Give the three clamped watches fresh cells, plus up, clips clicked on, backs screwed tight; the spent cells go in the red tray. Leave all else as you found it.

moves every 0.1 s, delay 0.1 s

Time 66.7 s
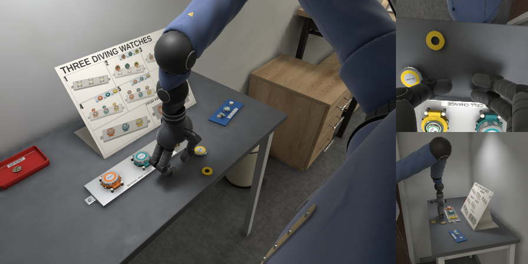C540 R483654392500600500432500427032t500472659i515526660m485527660e549512457

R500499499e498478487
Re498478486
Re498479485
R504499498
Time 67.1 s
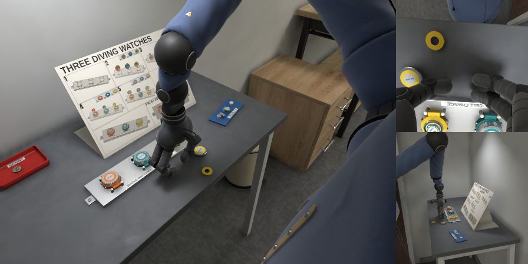C540 R483654392500600500432500427032t500472659i515526660m485527660e547502450

R510498497e508503505
R521499497e518515517
R532499496e524514518
R538500494e525508513
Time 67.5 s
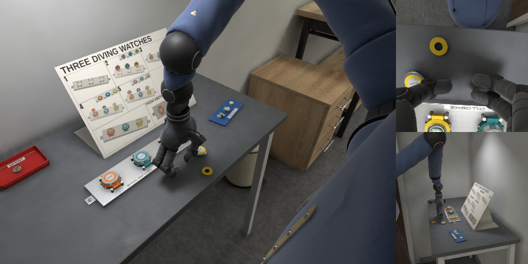C540 R489654391500600500432500427032t500472659i515526660m485527660e553505454

R538499493e523495504
R528501490500499499500e505469481
R516501491499499498500e486443455
R509499496e478430436
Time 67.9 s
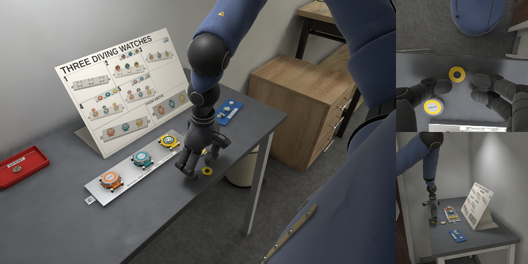C540 R503654388500600500433500426032t500472659i515526660m485527660e554492445

R506496502500501499500e486445445
R504496504e497475474
Re503495496
hold
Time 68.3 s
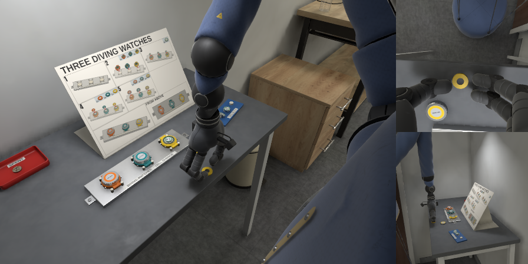C540 R505654388501600500432501427032t500472659i515526660m485527660e550477431

hold
R499498497
hold
R500503497
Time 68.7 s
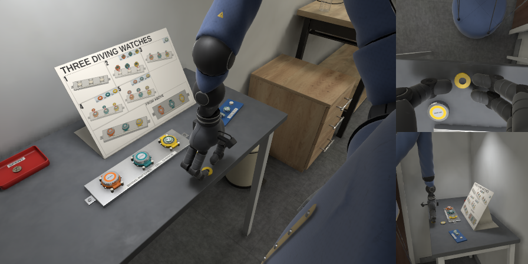C540 R505654389501600500432500427032t500472659i515526660m485527660e550477430

R500507498
R500508498
R501506498
hold
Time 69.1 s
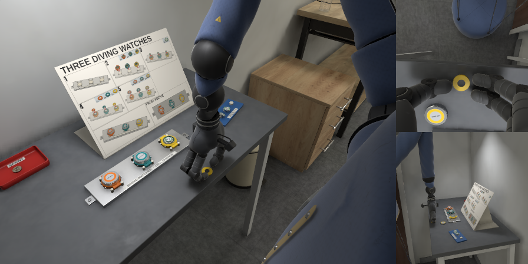C540 R505657388501600499432500427032t500472659i515526660m485527660e547480432

hold
R500499499
hold
hold
